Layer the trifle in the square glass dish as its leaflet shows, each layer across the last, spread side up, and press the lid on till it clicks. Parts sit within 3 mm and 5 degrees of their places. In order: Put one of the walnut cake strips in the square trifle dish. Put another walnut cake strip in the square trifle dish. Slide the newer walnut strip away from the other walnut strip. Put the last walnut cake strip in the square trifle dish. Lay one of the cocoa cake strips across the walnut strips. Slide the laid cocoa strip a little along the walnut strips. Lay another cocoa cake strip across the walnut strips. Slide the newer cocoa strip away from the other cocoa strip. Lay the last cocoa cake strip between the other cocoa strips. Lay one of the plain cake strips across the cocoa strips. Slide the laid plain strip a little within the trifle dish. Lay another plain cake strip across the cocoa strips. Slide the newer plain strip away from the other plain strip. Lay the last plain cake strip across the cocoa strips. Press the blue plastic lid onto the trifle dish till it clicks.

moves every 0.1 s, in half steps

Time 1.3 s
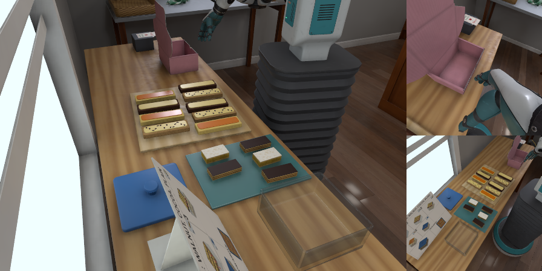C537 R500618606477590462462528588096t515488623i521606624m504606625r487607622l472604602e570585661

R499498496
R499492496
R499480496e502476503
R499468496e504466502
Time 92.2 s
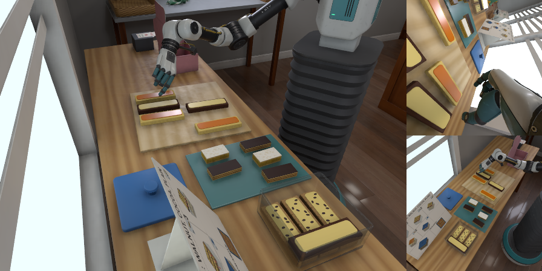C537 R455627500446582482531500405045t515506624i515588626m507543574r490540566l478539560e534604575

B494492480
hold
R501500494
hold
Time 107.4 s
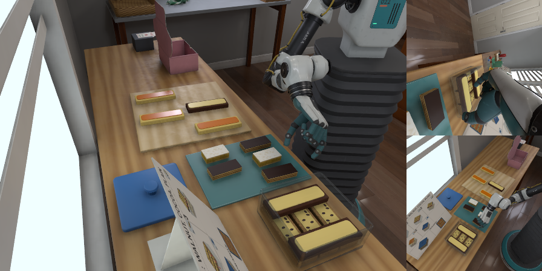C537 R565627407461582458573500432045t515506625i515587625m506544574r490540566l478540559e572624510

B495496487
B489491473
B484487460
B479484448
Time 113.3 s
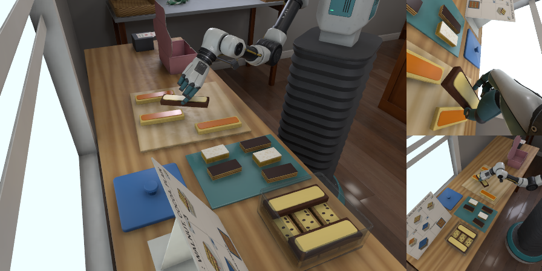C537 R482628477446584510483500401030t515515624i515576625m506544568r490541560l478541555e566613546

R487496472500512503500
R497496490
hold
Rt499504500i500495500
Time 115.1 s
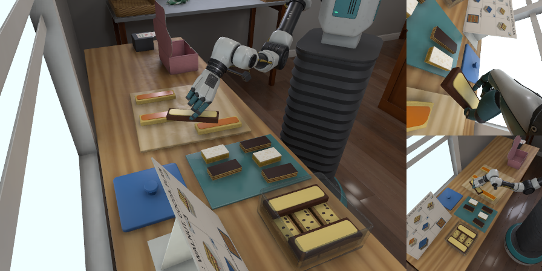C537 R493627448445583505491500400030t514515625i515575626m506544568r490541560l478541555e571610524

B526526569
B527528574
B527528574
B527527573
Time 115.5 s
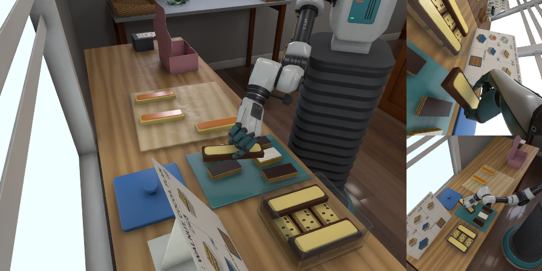C537 R524628402445583493512500401030t514515625i515575626m506544568r490541560l478541555e583610494

B525525567
B522522559
B518518549
B513513536
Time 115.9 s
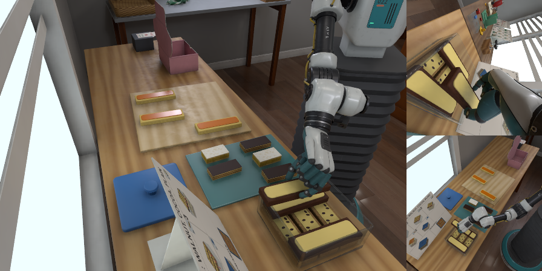C537 R557628370447583484530500405030t514515625i515575626m506544568r490541560l478541555e599610471

B508508521
hold
Rt501505499
hold
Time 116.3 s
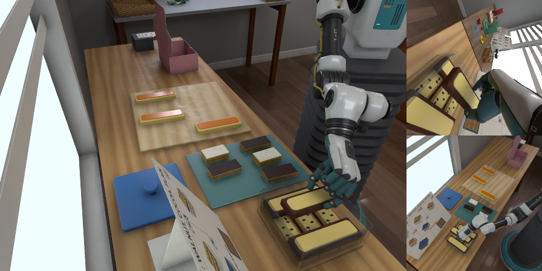C537 R565628364448583482533500406029t514515624i515575626m506544568r490541560l478541555e602610467

hold
hold
hold
hold
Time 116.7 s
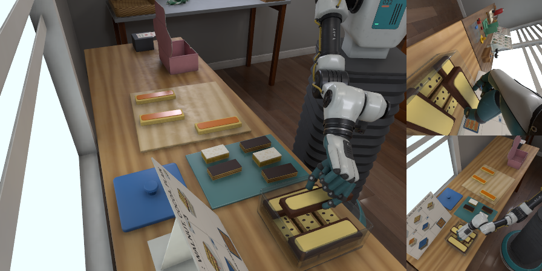C537 R565628364448583482533500406029t515516624i515575626m506544568r490541560l478541555e602610466

hold
hold
hold
R502516506497498500500
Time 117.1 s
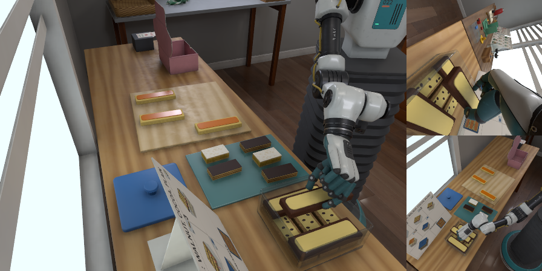C537 R564628364448583481533500406029t515516624i515575626m506544568r490541560l478541555e602610467

R504538509497496500500
R503560510497496500500
R501560504
R501552502
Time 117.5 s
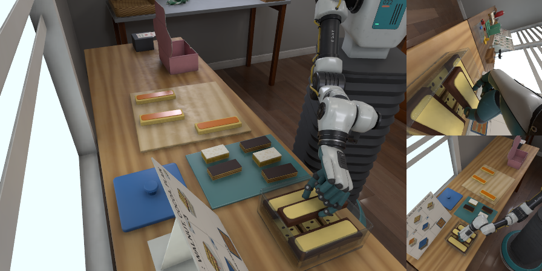C537 R565638365449583479535498407029t515516624i515575626m506544568r490541560l478541555e602614471

R503534500t499503500
R504514502
hold
Rt500506500i501494499
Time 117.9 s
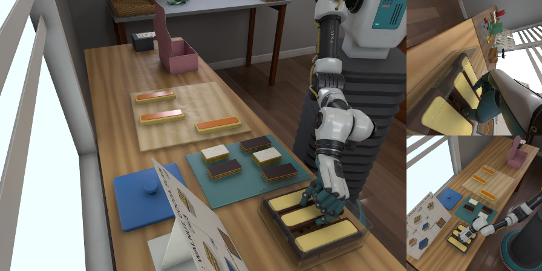C537 R565643365449583479535498406029t515515624i515575626m506544568r490541560l478541555e602615472

hold
hold
Rt500503500i500497500
Rt500500499i499500500
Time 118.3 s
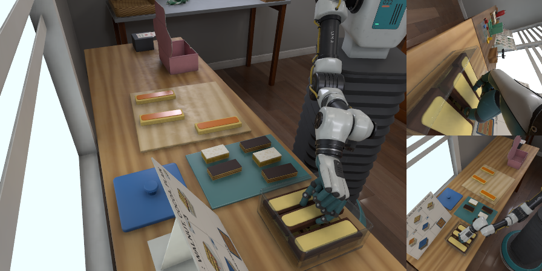C537 R565643365449583479535498407029t515515625i516574626m506544568r490541560l478541555e602615472

Rt500498500i500503500
Rt500496500i500504500
Rt500494500i500508500m500500502r500500501l500499501
Rt500497500i500506500m500500504r500499503l500499503
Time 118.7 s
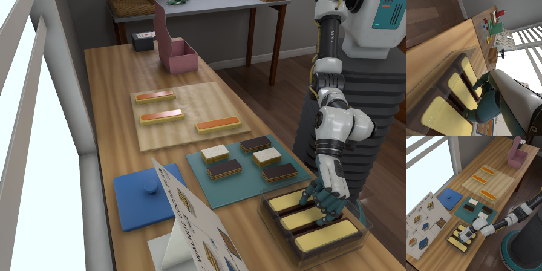C537 R565643365449583479535498407035t514511624i515579626m506544568r490541560l478540555e602615472

Rm500500505r500499504l500499504
Rt501501500r500500504l501499503
Rm500500502r500500502l500500502
Rm500500501r500500502l500500501
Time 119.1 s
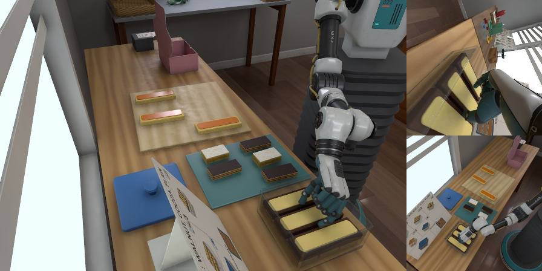C537 R565643365449583479535498407038t515511624i515583626m506544573r491540565l478539559e602615472

Rm500500501l500500501
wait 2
R501476502t500495500i500505500
R504452505
R504428522501494502500
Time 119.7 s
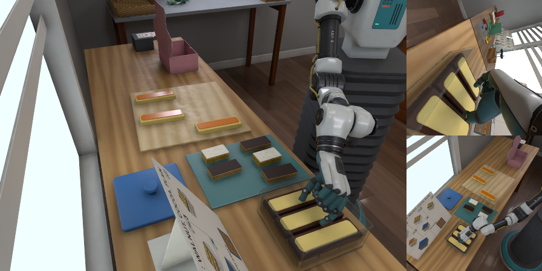C537 R564639365449583479535498407043t515507624i515587626m506544574r491540566l478539560e602614471

R506422545503488500500i500501500
R507440577501478502500
R509466603501470502500
R508488616501466504500
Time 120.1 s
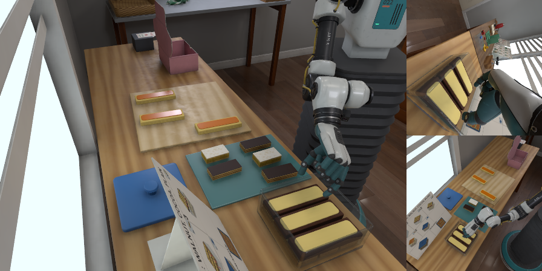C537 R566628379451583472548499412045t515506624i515588626m506544574r491540566l478539560e598620480

R508494613500466503500
R509500590501474502500
R509500566503480500500
R506498532
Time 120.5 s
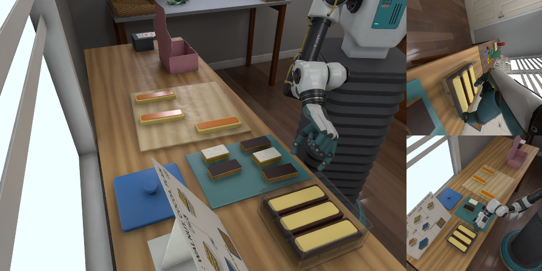C537 R567627397455582463564500423045t515506624i515588626m506544574r491540566l478539560e587627497

R504498512
hold
hold
hold
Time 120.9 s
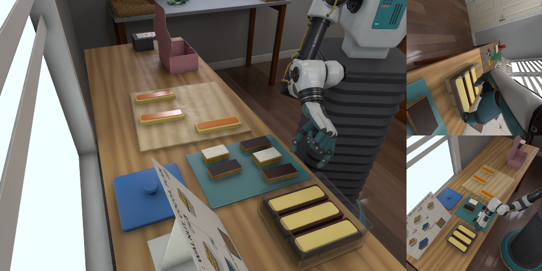C537 R567628398456582463565500424045t515506624i515588626m506544574r491540566l478539560e586627498

B498499496
B494495485
R502496503 B487490469
B480485454
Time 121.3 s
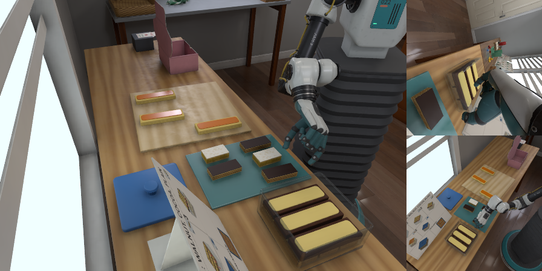C537 R563628402455582465563501422045t515506624i515588626m506544574r491540566l478539560e582627505

B474482442
B471480435
B470478430
B471479432
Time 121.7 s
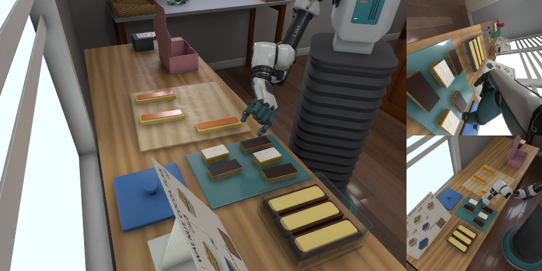C537 R532627440449582474545500411045t515506624i515588626m506544574r491540566l478539560e573627533

B473481437
B477484447
B482487459
B489492474
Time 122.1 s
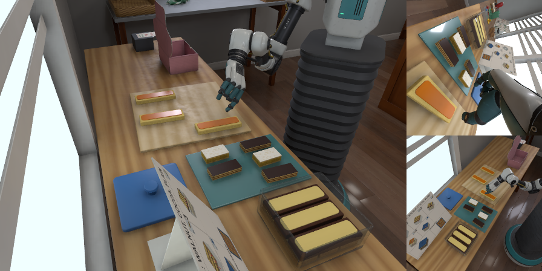C537 R515627471446582482531500405045t515506624i515588626m506544574r491540566l478539560e570627556

hold
hold
hold
R500498497500500500500
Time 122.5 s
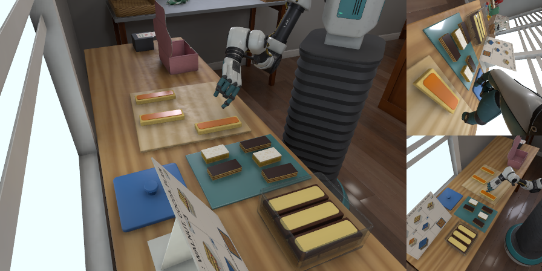C537 R513628474445582484529500404045t515506624i515588626m506544574r491540566l478539560e570627558

hold
hold
hold
hold
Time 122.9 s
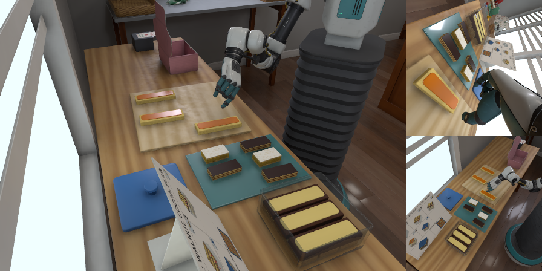C537 R513627475445582483529500404045t515506624i515588626m506544574r491540566l478539560e570627559

hold
hold
R502518499
R501542502
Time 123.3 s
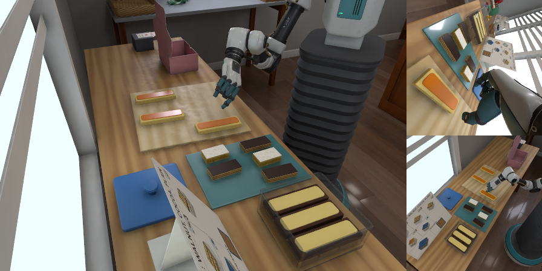C537 R513629474445582483529500404045t515506624i515588626m506544574r491540566l478539560e570627559

R501570502
R502580499
R502576499502498499500
R503556500
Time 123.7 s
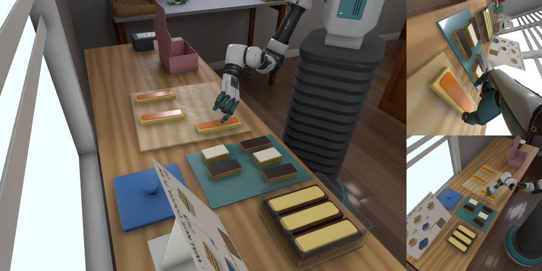C537 R513644474446582484529500404045t515506624i515588626m506544574r491540566l478539560e575629562

R503528500
R503508500
hold
hold
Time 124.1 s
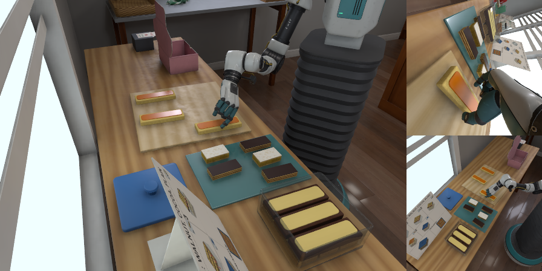C537 R513648474446583484530501405045t515506624i515588626m506544574r491540566l478539560e576630563

R503508500498502501500t500505500i500496500
R503520500
R504520499t500505500i500496500
R503510500t500504500i500496500
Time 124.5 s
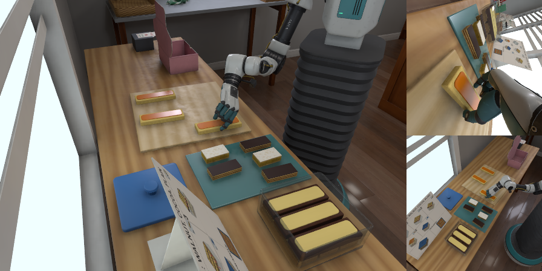C537 R513652474446582484529500404038t515511624i515583626m506544574r491540566l478539560e577631564

R503502500t500504500i500496500
Ri500496500
Rt500503500i500495500
Rt500499500i500499500
Rt500503500i500496500m500500499r500500499l500500499
Rt500504500m500500497r500500497l501500497
Rt500505500i500495500
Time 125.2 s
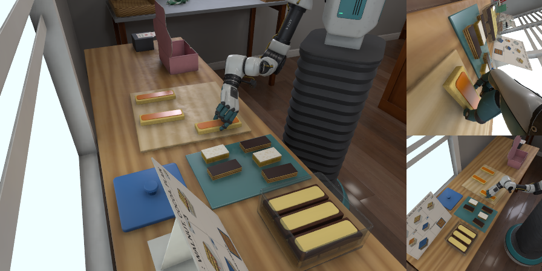C537 R513652474446582484529500404033t515513624i515579626m506544573r491540565l479539559e578631564

Ri500495499m500500497r500500497l501500497
Rt500506499i500494499m500500497l500501498
R503494500m500500497r499501498
R503476500l500501499
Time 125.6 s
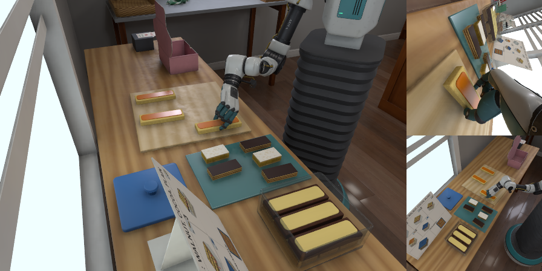C537 R513652474446582484529500404031t515515624i515578625m506544568r490541561l479540555e578631564

R503452500
R502420499497496500500
R503402498499490498500
R505404494500478500500
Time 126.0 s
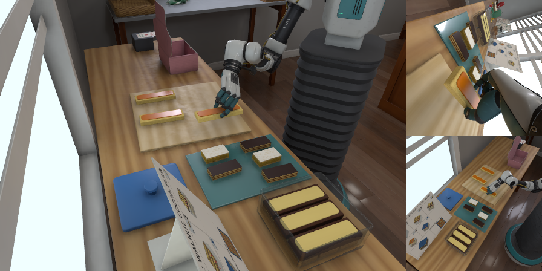C537 R513636474447582480533499406030t515515624i515577625m506544568r490541561l479540555e572628563

R506428491500468500500
R505450489500460500500
R503470490500460500500
R505486489502460499500
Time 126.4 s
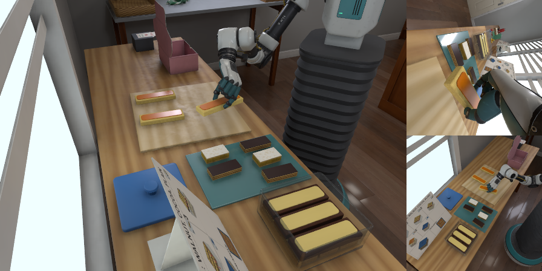C537 R514628471453582467557500418030t515516624i515577625m506544568r490541561l479540555e561622563

R506492488502460499500
R506494488500460500500
R505496489500460500500
R503496490499462498500
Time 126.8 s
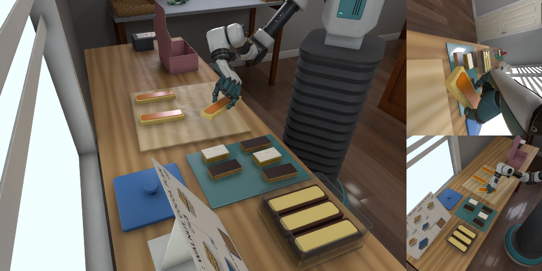C537 R515628468464582456578500437030t515516624i515577625m506544568r490541561l479540555e554617562

R503496490499462498500
R506496491500462500500
R506496491500464500500t499505500i501495500r500501499
R506496491500470500500
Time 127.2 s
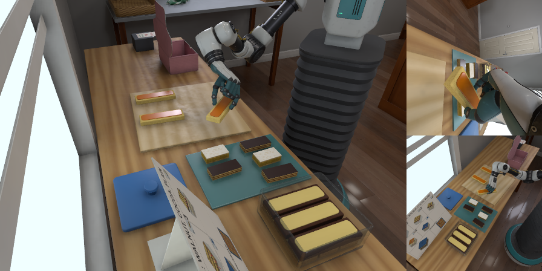C537 R515628466477582448591500459029t515516624i515576625m506544568r490541561l479540555e550613557

R505494494500478500500
R505494496
R503496500500496500500
hold
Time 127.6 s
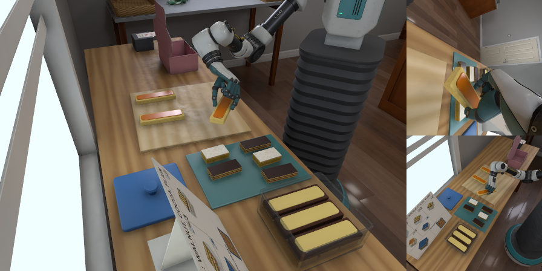C537 R516627465481582447594499466029t514516624i515576626m506544568r490542560l479540555e549611554

hold
hold
B501499503
B504497511
B509494523
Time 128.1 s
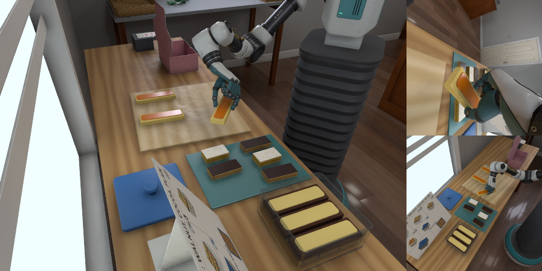C537 R517627464482582446594499467029t514516624i515576626m506544568r490542560l479540555e548611552

B514491536
B519489547
B524486558
B527484565
